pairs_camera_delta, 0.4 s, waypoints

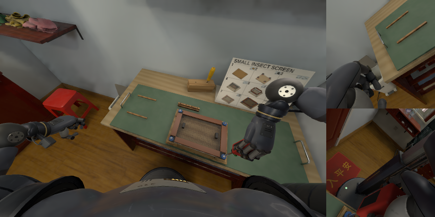R 310 146 409, -4 56 83, -32 77 -54, 35, tips 20 22 124, 19 73 126, 3 72 125, -13 61 120, -28 67 109. L -404 112 530, 1 57 82, -29 78 -55, 8, tips 17 -30 107, 18 -63 108, 6 -44 74, -10 -40 66, -21 -39 59. Base. Head 0 55. Camera 1456, 0 -57 -82

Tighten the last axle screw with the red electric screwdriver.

R: position x=-9 y=-11 z=-11 rotation rx=+0.0 ry=+1.5 rz=+2.2 grip=-15 thumb thumb_x=-3 thumb_y=+38 thumb_z=-15 index index_x=+0 index_y=-27 index_z=-8 middle middle_x=+1 middle_y=-14 middle_z=-4 ring ring_x=+1 ring_y=-1 ring_z=+0 little little_x=+0 little_y=+0 little_z=+0 | L: position x=+0 y=+0 z=+0 grip=-1 thumb thumb_x=+0 thumb_y=+0 thumb_z=+0 index index_x=+0 index_y=+0 index_z=+1 middle middle_x=+0 middle_y=+0 middle_z=+0 ring ring_x=+0 ring_y=+0 ring_z=+0 little little_x=+0 little_y=-1 little_z=+0
